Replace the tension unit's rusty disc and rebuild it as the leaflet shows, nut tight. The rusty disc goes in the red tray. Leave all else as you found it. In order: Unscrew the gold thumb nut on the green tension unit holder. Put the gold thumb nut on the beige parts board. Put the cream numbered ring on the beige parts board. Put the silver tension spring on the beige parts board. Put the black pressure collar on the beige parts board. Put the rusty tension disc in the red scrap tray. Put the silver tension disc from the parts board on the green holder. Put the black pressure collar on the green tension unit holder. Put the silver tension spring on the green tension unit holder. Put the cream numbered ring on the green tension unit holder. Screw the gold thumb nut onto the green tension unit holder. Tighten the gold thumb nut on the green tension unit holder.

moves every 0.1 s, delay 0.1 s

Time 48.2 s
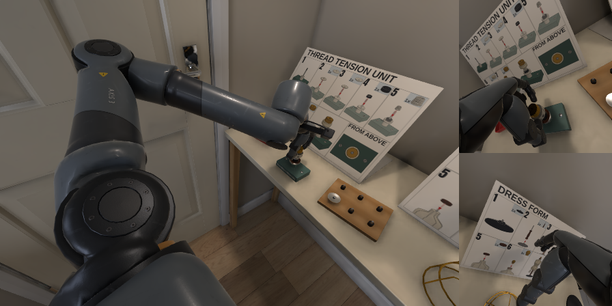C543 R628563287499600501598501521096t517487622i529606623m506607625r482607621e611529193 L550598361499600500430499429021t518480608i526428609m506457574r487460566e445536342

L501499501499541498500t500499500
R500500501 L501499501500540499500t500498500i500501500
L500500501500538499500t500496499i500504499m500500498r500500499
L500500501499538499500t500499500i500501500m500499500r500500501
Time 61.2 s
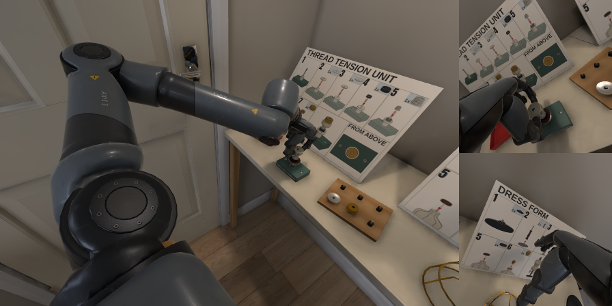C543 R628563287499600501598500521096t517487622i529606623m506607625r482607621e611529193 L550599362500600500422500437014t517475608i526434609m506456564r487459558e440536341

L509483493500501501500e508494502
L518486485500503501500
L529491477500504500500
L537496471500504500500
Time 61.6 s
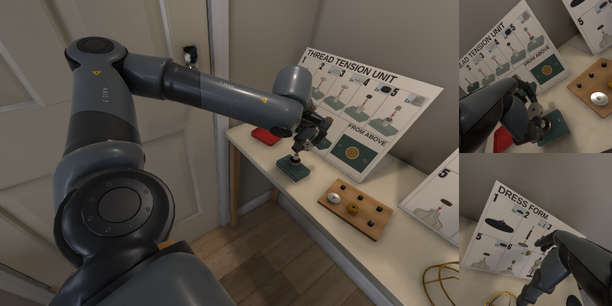C543 R628563287499600501598500521096t517487622i529606623m506607625r482607621e611529193 L555592357500600500421500439014t517475608i526434609m506455564r487458557e443534341

L541498468500505500500
L542499467500505500500e543505511
L542500466500505499500e546504507
L541501466500505499500e546505504
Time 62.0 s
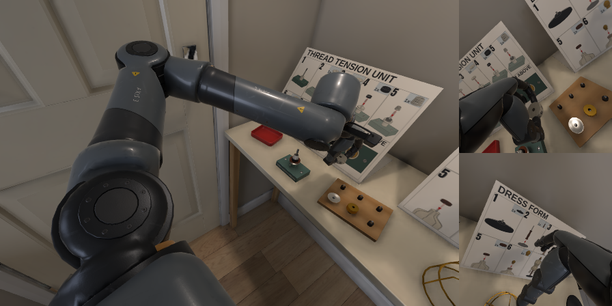C543 R628563287499600500598500521096t517487622i529606623m506607625r482607621e611529193 L573591343500600500416500445014t517475608i526434609m506455564r487458557e460537347

L539505467500506500500e543507502
L536509470500506499500e540508499
L531516475500505499500
L525521480500505499500
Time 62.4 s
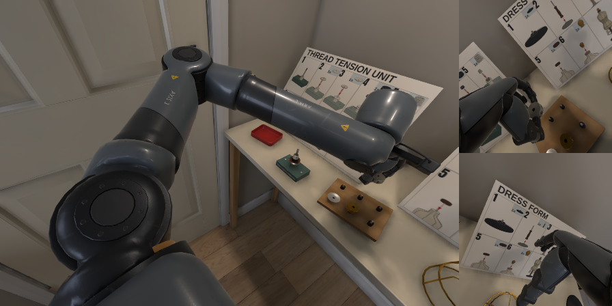C543 R628563287499600501598500521096t517487622i529606623m506607625r482607621e611529193 L590594329500600500412500452014t517475608i526434609m506455564r487458557e480540347

L517525486500505499500
L510527491500504499500
L505524496500504499500
L502519498500504499500
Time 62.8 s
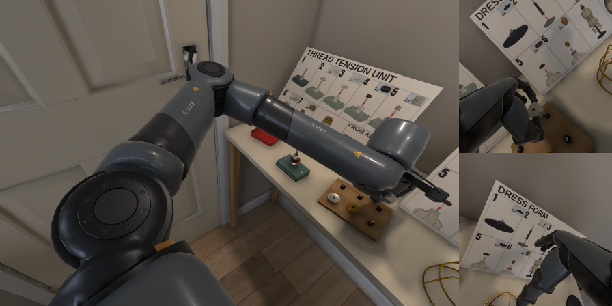C543 R628563287499600501598500521096t517487622i529606623m506607625r482607621e611529193 L597605324500600500409500459014t517475608i526434609m506455564r487458557e489546346

L500511500
L499503500
hold
hold
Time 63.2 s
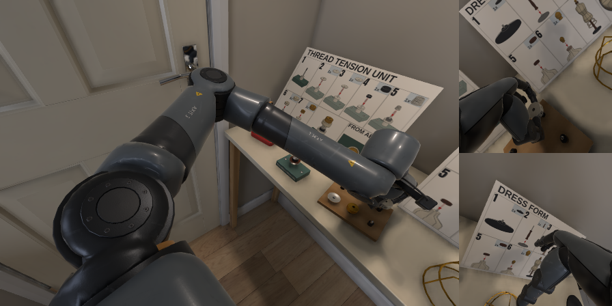C543 R628563287499600501598500521096t517487622i529606623m506607625r482607621e611529193 L597609324500600500408501461014t517475608i526434609m506455564r487458557e490549346

L500500500
L500502500
L501504499
L501505499
L500505500t502496498r500499499
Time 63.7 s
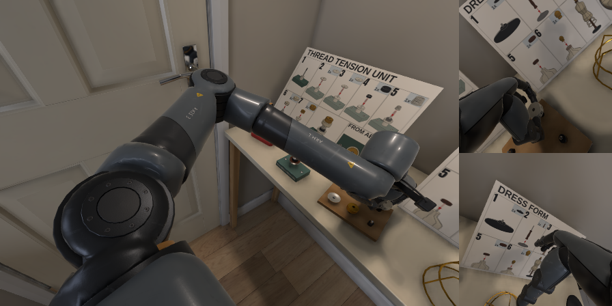C543 R628563287499600501598500521096t517487622i529606623m506607625r482607621e611529193 L598611323500600500408500461014t517475608i526434609m506455564r487458557e490550346

L500504500
L500504500
L500504500
L500504500
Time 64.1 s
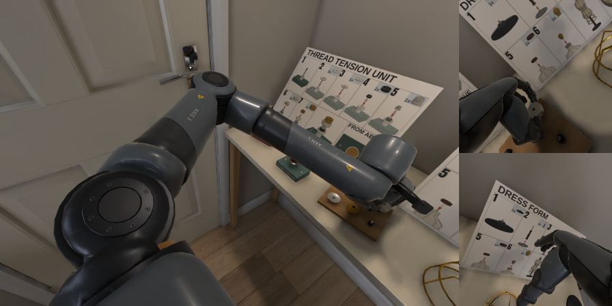C543 R628563287499600501598500521096t517487622i529606623m506607625r482607621e611529193 L598613324500600500408501461014t517475607i526434609m506455564r486457556e490551346

L500504500e500498501
hold
hold
hold
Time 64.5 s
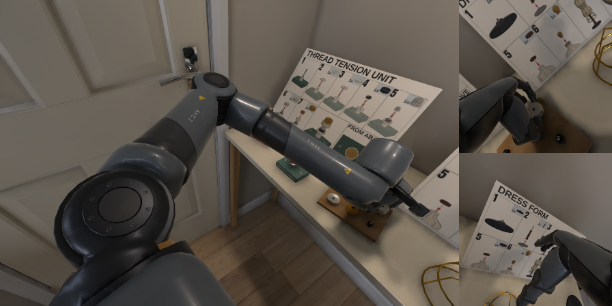C543 R628564287499600501598500521096t517487622i529606623m506607625r482607621e611529193 L598614324501600500408501461014t517475607i526434609m506455564r486457556e491551346

hold
Lt501498499i500504498
Lt500499500i500501500
Lt500501500i500499500
Lt500502500i500499500
Lt500503500i500498500
Lt500503500i500498500
Lt500506500i501494500m500501504r500501503
Lt500503500m500500506r500501505
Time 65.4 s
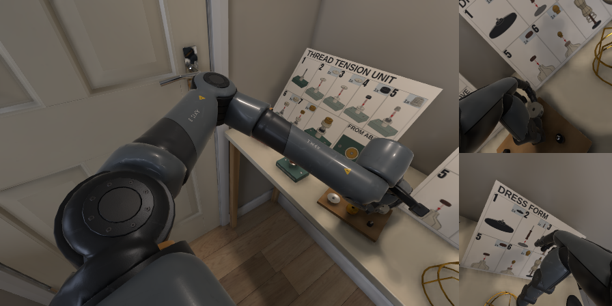C543 R628564287499600501598500521096t517487622i529606623m506607625r482607621e611529193 L598614324501600500408501461019t517478608i526431610m506455564r486457556e490551346

Li500497499m500500506r500501505
Lm500500506r500501505
L500497500m500500505r500501505
L500489500m500500504r500501505
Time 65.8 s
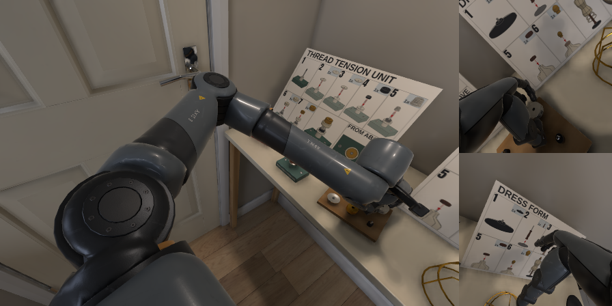C543 R628564287499600501598500521096t517487622i529606623m506607625r482607621e611529193 L598614324501600500408501461024t517481608i526426609m506456571r487458562e490551346

L499480500m500500502
L498474501500498501500
L495471504500496500500
L490470509500496500500
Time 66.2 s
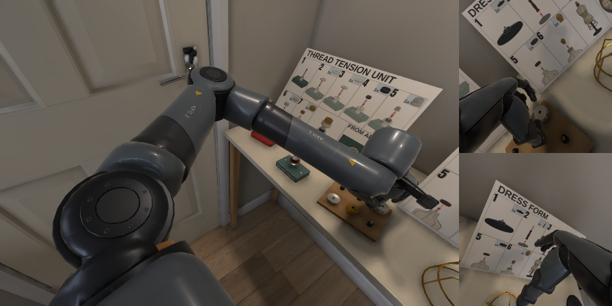C543 R628564287499600501598500521096t517487622i529606623m506607625r482607621e611529193 L597607324500600500408500460023t517481608i526426609m506456574r487459566e490548346

L483471514500496500500
L476476519500495501500e474483502
L470481524500495501500t500495500i500505500e468484501
L465488528500495501500
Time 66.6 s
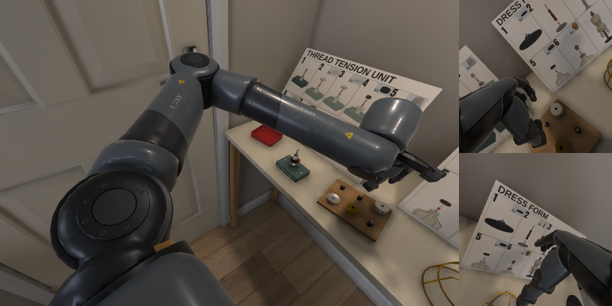C543 R628564287499600501598501521096t517487622i529606623m506607625r482607621e611529193 L590594330501600500411501454023t517481608i526426609m506456574r487459567e481541347

L461493531500495500500i500505500
L459498533500495500500t500498500i500505500
L459500533500495501500
L459500534500494501500t500498500
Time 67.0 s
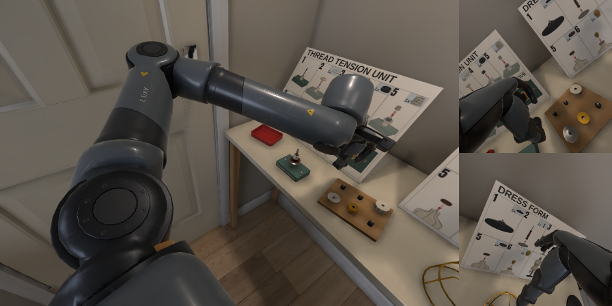C543 R628563287499600501598501521096t517487622i529606623m506607625r482607621e611529193 L573591343501600500415501447016t517476608i526432609m506456574r487459567e462537347

L461500532500495501500t500497500
L462502531500495501500t500501500i500501500
L469504525500495500500t500499499i500503499m500500499r500500499
L479507516500496500500t500501500i500500501m500500501r500501500
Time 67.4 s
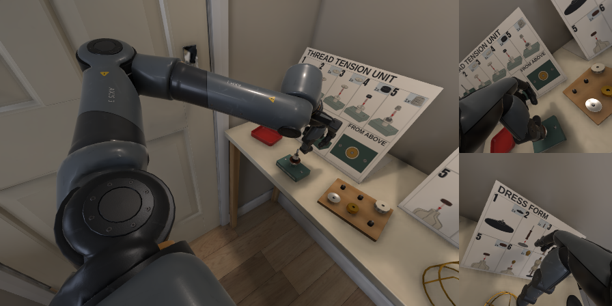C543 R628563287499600501598501521096t517487622i529606623m506607625r482607621e611529193 L556591357500600500420500440012t517474608i526435609m506456574r487459567e445535342

L490507508t500497499i500502499m500500499
L497504503500499501500t500499500i500498500m500500501r500500501
Li500499500
L500500500
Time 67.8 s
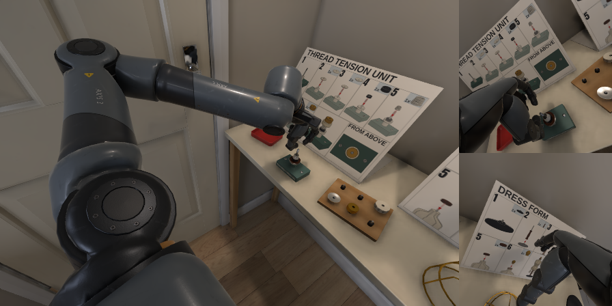C543 R628563287499600501598501521096t517487622i529606623m506607625r482607621e611529193 L550593362500600500422500437010t517473607i525437608m506456574r487460567e440535340

hold
L500502500
L500506500
L500512500
L499517500500500499500
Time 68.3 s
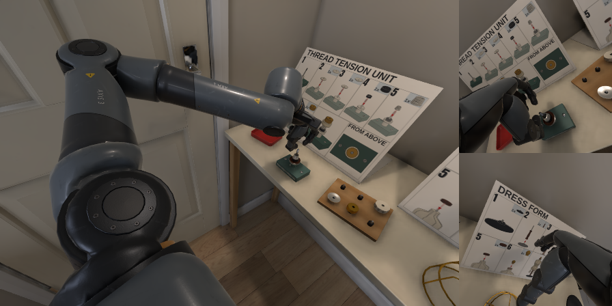C543 R628563287499600501598500521096t517487622i529606623m506607625r482607621e611529193 L550594362500600500422500437011t517473607i526435609m506456575r487460567e440535340

L499518500e502502501
L500516499
L501513499
L500511500
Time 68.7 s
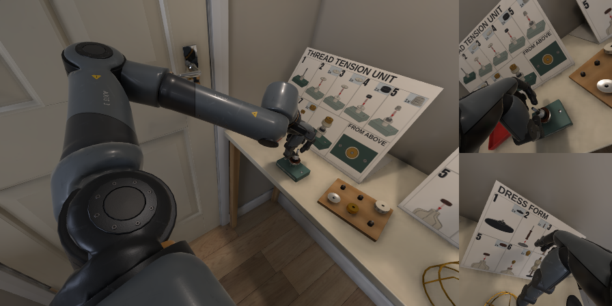C543 R628563287499600501598500521096t517487622i529606623m506607625r482607621e611529193 L550602362500600500422500437011t517473607i526435609m506456575r487460567e441536341

L499507500
hold
hold
L500500500t500498500i500502500
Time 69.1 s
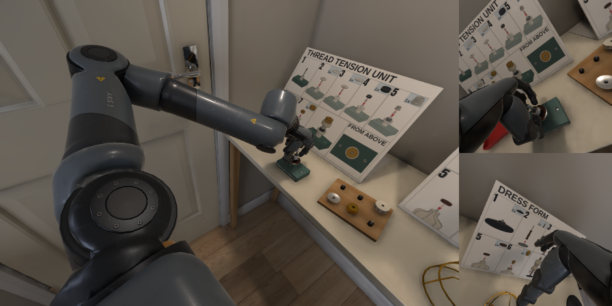C543 R628563287499600501598500521096t517487622i529606623m506607625r482607621e611529193 L550605362500600500422500437011t517473607i526435609m506456575r487460567e441538341

Lt500495500i500505500
hold
Li500505500
Lt500501500i500502500
Li500502499m500500499r500500499
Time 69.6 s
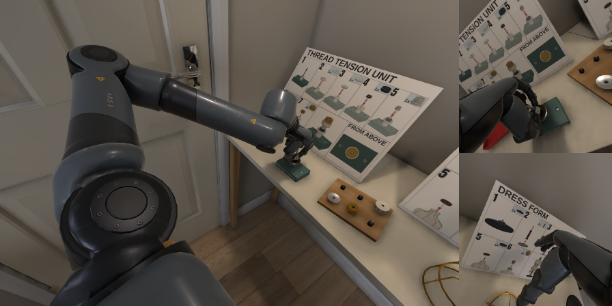C543 R628563287499600501598500521096t517487622i529606623m506607625r482607621e611529193 L550605362500600500422500437005t517469607i525440609m506456575r487460567e441538341

Lt501498499i500503498m500500497r500500497
Lt501497498
Lt501495498i500504498m500500497r500500497
Lm500500497r500500497
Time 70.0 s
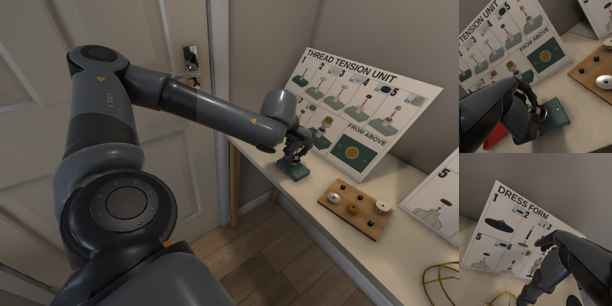C543 R628563287499600501598500521096t517487622i529606623m506607625r482607621e611529193 L550605362500600500422500437005t518470607i525441608m506456573r487460565e441538341

Lt500496499i500504499m500500497r500500497
Lm500500497r500500497
Lm500500497r500500497
Lt501495499i500505498m500500497
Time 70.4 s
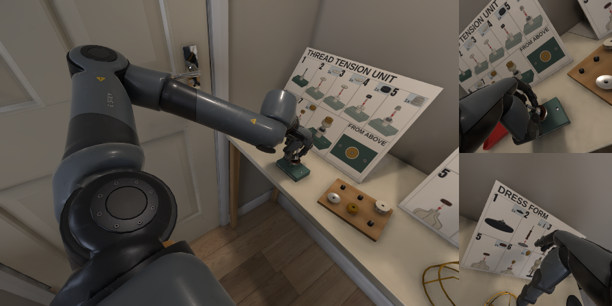C543 R628563287499600501598500521096t517487622i529606623m506607625r482607621e611529193 L550605362500600500422501437004t517469607i525441609m506456569r487460561e441538341

Lm500500497r500499497
L500500500
L500495500m500500497
L500490500m500499498r500499499
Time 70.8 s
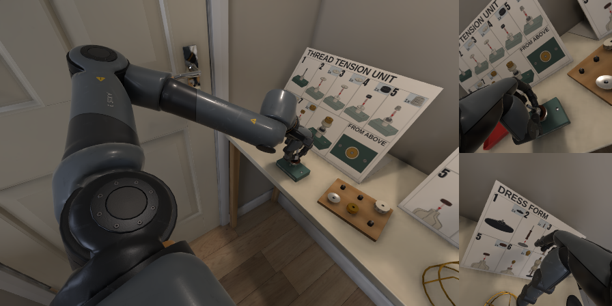C543 R628563287499600501598500521096t517487622i529606623m506607625r482607621e611529193 L550605362500600500422501437004t517469607i525442609m506456566r487459558e441538341

L500485500
L500482500
L500480500
L501481499
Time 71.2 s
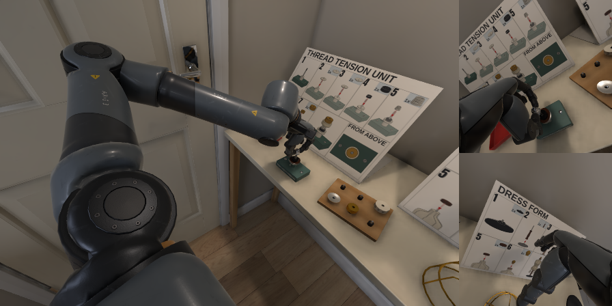C543 R628563287499600501598500521096t517487622i529606623m506607625r482607621e611529193 L550599362501600500422501437004t517468607i525441609m506455564r487458557e440536340

L509483494500501501500
L519485488500504501500
L531491481500506500500
L540496475500506500500e536504514
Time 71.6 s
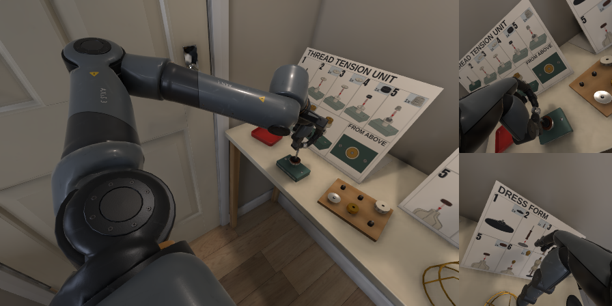C543 R628563287499600501598500521096t517487622i529606623m506607625r482607621e611529193 L554592359500600500421500439004t517468607i525441609m506455564r487458557e444535341

L543503472500506500500e541504513
L541508473500507499500
L535515477500507499500
L528521481500507500500
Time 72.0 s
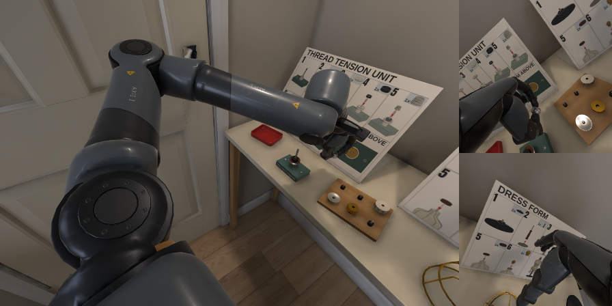C543 R628563287499600501598500521096t517487622i529606623m506607625r482607621e611529193 L571592348500600500415500447004t517468607i525441609m506455564r487458557e460537347

L519526487500507500500
L512527492500506499500
L505525496500505499500
L502520498500505499500
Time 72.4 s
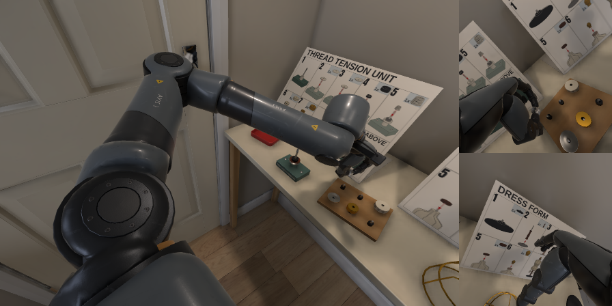C543 R628563287499600501598500521096t517487622i529606623m506607625r482607621e611529193 L581603342499600500410499456004t517468607i525441609m506455564r487458557e470543349

L500511499
hold
hold
L500500500
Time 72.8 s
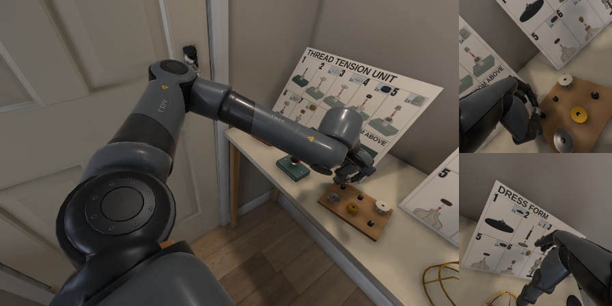C543 R628563287499600501598500521096t517487622i529606623m506607625r482607621e611529193 L582608341500600500408500460004t517468607i525441609m506455564r487458557e471546349

L500502501
L500504501
L499505500
L499505500
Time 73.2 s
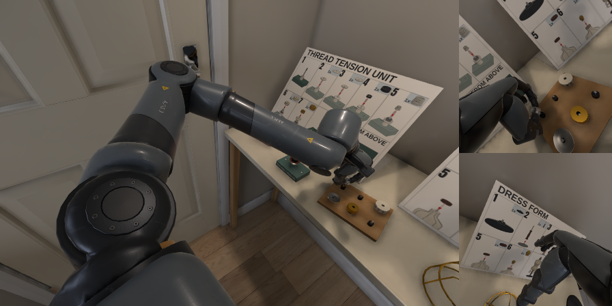C543 R628563287499600501598500521096t517487622i529606623m506607625r482607621e611529193 L582610342500600500408500460004t517468607i525441609m506455564r487458557e471546349

L499505500
L500505500
L500504500
L500504500
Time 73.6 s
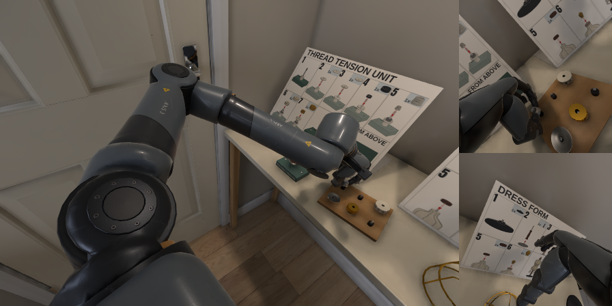C543 R628563287499600501598500521096t517487622i529606623m506607625r482607621e611529193 L581612342500600500408500460004t517468607i525441609m506455564r487458557e471547349

L500504500
L500503500
hold
hold
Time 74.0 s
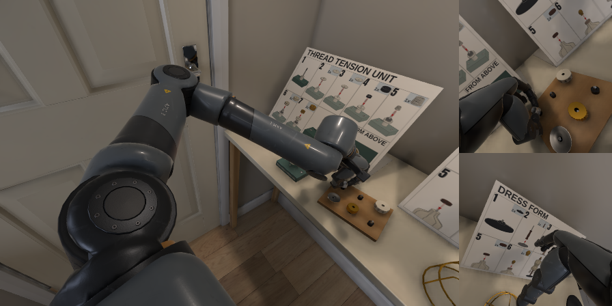C543 R628563287499600501598500521096t517487622i529606623m506607625r482607621e611529193 L581613342500600500408500460004t517468607i525441609m506455564r487458557e471548349

Lt501498499i500503498
Lt500499500i500501500
Lt500501500i500499500
Lt500502500i500498500
Lt500503500i500497500
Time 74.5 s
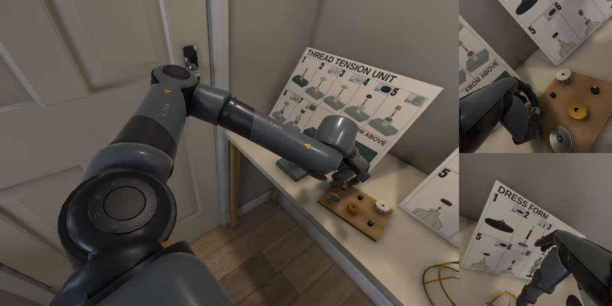C543 R628563287499600501598500521096t517487622i529606623m506607625r482607621e611529193 L581613342500600500408500460005t517469608i525441609m506455564r487458557e471548349

Lt500503500i500497500
Lt500504500i500494500m500501504r500501503
L500500499m500501507r500501505
Lm500502507r500501505
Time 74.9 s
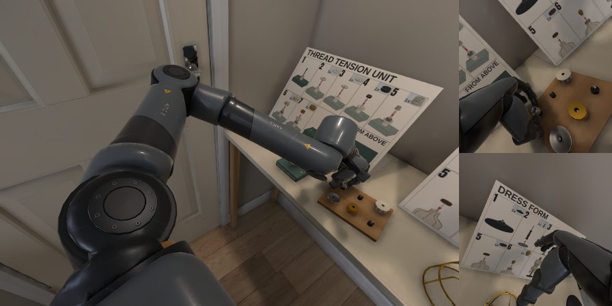C543 R628563287499600501598500521096t517487622i529606623m506607625r482607621e611529193 L581613342500600500408500460010t517473607i525437609m506455564r487458557e471548349

Lm500500506r500501506
L500497500m500500505r500501505
L500490500
L499482501r500500502e498489499
